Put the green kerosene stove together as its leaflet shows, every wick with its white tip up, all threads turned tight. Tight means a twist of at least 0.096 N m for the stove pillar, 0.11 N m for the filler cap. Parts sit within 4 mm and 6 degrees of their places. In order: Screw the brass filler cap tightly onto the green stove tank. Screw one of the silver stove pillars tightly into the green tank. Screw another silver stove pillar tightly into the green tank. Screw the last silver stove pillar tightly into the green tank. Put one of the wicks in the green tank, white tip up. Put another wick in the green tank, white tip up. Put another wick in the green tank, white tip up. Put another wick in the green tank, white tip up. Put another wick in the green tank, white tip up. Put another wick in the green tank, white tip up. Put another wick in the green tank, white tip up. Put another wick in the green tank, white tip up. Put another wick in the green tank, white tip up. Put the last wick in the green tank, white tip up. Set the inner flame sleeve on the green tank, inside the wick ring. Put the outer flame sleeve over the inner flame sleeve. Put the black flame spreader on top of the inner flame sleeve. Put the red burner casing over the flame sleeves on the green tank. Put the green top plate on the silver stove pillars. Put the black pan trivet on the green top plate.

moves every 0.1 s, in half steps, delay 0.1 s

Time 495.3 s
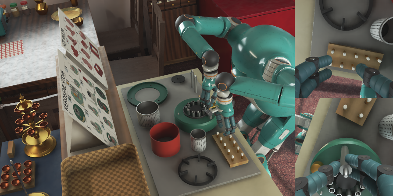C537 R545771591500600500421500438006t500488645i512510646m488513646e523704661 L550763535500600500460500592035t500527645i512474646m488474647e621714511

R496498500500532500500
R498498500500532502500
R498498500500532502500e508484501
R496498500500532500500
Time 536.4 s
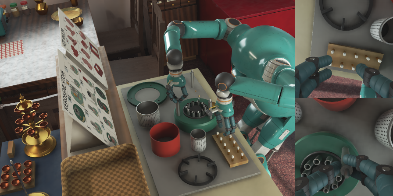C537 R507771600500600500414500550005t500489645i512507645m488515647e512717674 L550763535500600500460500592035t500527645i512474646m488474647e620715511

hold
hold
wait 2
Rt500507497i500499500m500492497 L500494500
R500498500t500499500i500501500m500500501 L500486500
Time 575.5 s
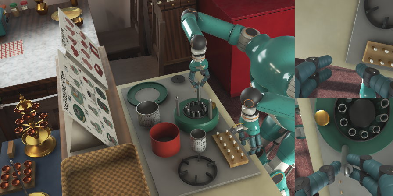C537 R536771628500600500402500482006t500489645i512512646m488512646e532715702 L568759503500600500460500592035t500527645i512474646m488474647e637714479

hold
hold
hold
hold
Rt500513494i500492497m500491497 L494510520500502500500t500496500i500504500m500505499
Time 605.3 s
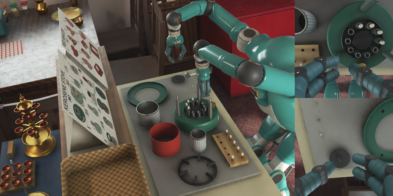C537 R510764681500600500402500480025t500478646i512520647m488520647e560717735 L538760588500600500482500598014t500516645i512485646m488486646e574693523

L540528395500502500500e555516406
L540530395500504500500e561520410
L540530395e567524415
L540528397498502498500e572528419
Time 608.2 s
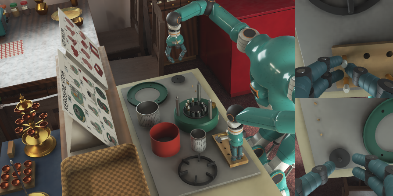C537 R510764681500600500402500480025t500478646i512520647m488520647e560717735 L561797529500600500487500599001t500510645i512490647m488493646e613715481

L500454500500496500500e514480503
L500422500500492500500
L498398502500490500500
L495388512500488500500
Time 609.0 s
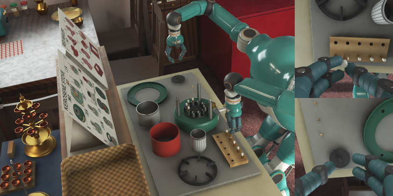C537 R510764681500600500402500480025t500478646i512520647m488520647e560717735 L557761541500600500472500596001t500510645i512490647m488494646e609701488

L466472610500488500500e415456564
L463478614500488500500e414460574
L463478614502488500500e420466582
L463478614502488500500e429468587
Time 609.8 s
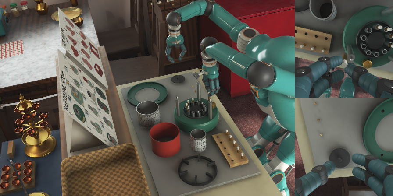C537 R510764681500600500402500480025t500478646i512520647m488520647e560717735 L541750591500600500456500590001t500510645i512490647m488494646e576689526

L465486612500488500500
L468516604500486500500
L473554586500484502500e470518584
L482590551502484502500e472530546
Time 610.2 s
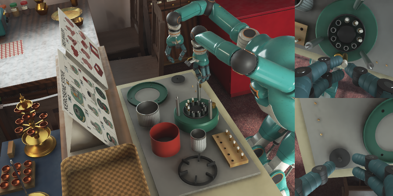C537 R510764681500600500402500480025t500478646i512520647m488520647e560717735 L534754614501600499446501584001t500510645i512490647m488494645e567691548

L492604519502488502500e475536516
L498590504502492500500e480534500
L500564500500494500500e486526499
L502534500e494512500
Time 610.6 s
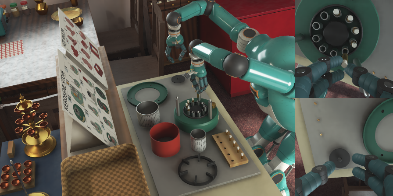C537 R510764681500600500402500480025t500478646i512520647m488520647e560717735 L533773617500600500440501580001t500510645i512490647m488494645e562698550

hold
L500500498
hold
hold
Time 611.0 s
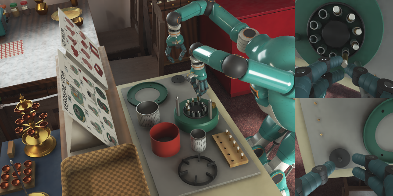C537 R510764681500600500402500480025t500478646i512520647m488520647e560717735 L533774617500600500440500580001t500510645i512490647m488494645e562699550

hold
L500506502
L500514502
L500522502
L500528502
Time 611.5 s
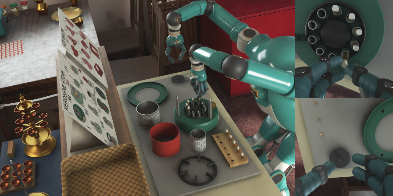C537 R510764681500600500402500480025t500478646i512520647m488520647e560717735 L533778617500600499440501580001t500510645i512490647m488494645e562700551

L500530504
L502526504
L502516504
hold
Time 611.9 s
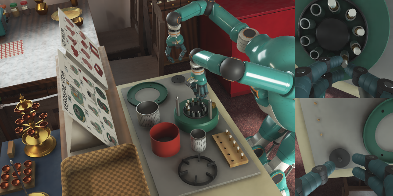C537 R510764681500600500402500480025t500478646i512520647m488520647e560717735 L533782618500600499440501580001t500510645i512490647m488494645e560703552

L500500500
hold
Lt500498499
L500498500t500499500i500501500
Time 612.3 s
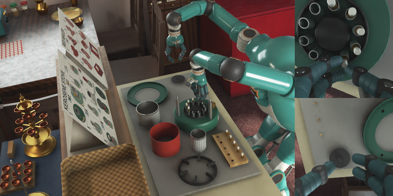C537 R510764681500600500402500480025t500478646i512520647m488520647e560717735 L533782618500600499440500580001t500510645i512490647m488494645e560703552

Lt500501500i500499500m500499500
L500496500t500502500i500498500m500497500
L500492500t500503500i500497500m500496500
L500476500t500504500i500496500m500495500
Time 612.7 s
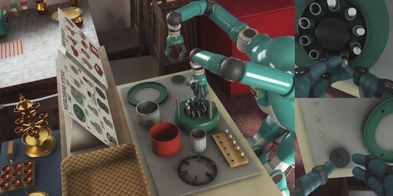C537 R510764681500600500402500480025t500478646i512520647m488520647e560717735 L533781618500600499440500580005t500512645i512488647m488491645e560702552

L500452500m500495501
L502420494500502500500m500496501
L509398481500506500500t500501500m500497501e530450478
L528412450500514500500t500501500i500500499
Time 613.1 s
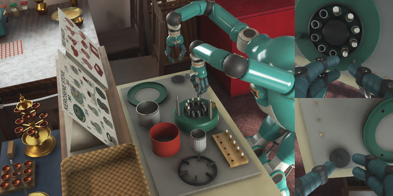C537 R510763681500600500402500480025t500478646i512520647m488520647e560717735 L535762614500600500443500582013t500515646i512485647m488486646e565695549

L548444421500524500500
L558480402500530498500m500499500
L560504396500534498500
L562516394500534500500e550508392
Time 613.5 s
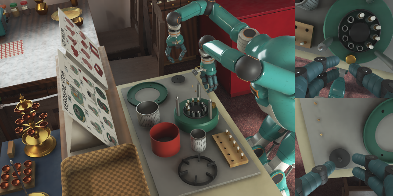C537 R510764681500600500402500480025t500478646i512520647m488520647e560717735 L546759596500600500460500592013t500516646i512485646m488486646e573691527

L562520396500534500500e558512396
L558536402500532498500e555526406
L551558412498528498500e546536417
L535586440498518500500e520544447
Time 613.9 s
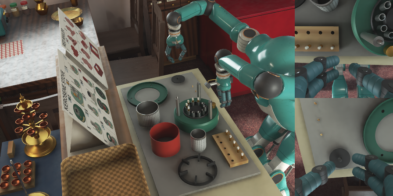C537 R510763681500600500402500480025t500478646i512520647m488520647e560717735 L558767574499600500483500599014t500516646i512485646m488485646e586697505

L518608469500510500500e492548473
L509614489e472550494
L502604498e466546503
L500580500
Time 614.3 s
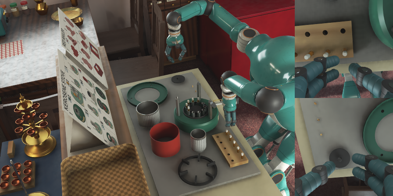C537 R510764681500600500402500480025t500478646i512520647m488520647e560717735 L561793570500600500488500599014t500516646i512485646m488485646e581707502

L500550500
L500524500
hold
L500500500
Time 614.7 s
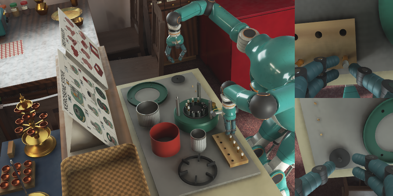C537 R510764681500600500402500480025t500478646i512520647m488520647e560717735 L561798570499600500488500599014t500516646i512485646m488485646e579711503

hold
Lt500496500i500504500m500504500
Lt500495500m500505500
Lt500495500i500504500
Lt500495500i500505500m500505500
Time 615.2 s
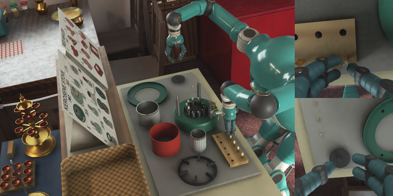C537 R510764681500600500402500480025t500478646i512520647m488520647e560717735 L561798570499600500488500599006t500512646i512489646m488489647e579711503

Lt500495500m500505500
Lt500500499i500499500m500505500
Lt500498499i500502499m500501500
Lt500495498i500505498m500501499
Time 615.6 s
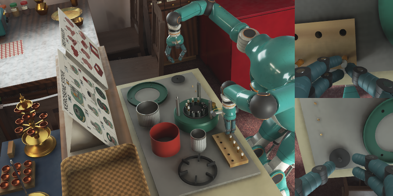C537 R510764681500600500402500480025t500478646i512520647m488520647e560717735 L561798570499600500488500599002t500510646i512489647m488494647e579711503

L500498500
L500480500
L500456500500502500500t500497499
L500428500500504498500
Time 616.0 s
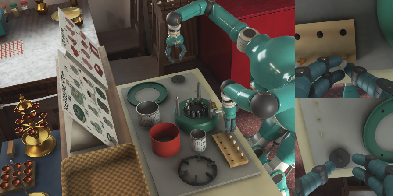C537 R510764681500600500402500480025t500478646i512520647m488520647e560717735 L561791570500600500489500599000t500509646i512489647m488495646e580709502

L500404500500504498500e532454498
L498390500500504500500e538446499
L498388502500504500500e534454503
L491390515500506500500e519458515
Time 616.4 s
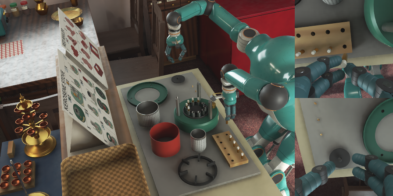C537 R510764681500600500402500480025t500478646i512520647m488520647e560717735 L561770570500600500491499600000t500509646i512489647m488495646e588699502

L481400533500506500500e498462532
L465428560498506500500e467464560
L451462585498506498500e444474582
L444490598500506498500e433488593
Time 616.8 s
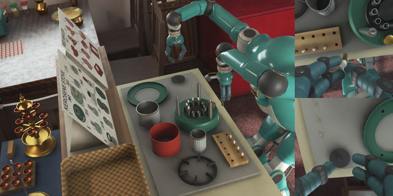C537 R510764681500600500402500480025t500478646i512520647m488520647e560717735 L554754583500600500496500600000t500509646i512489647m488495646e582691514

L444506600e437498595
L444520598500504502500
L449534592500506502500
L458560573502506502500
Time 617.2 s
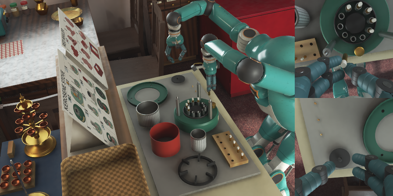C537 R510764681500600501402500480025t500478646i512520647m488520647e560717735 L542757604500600499500501600000t500509646i512489647m488495646e569693535

L472584550502504500500
L486578525502504500500e476532524
L495558508
L500530500
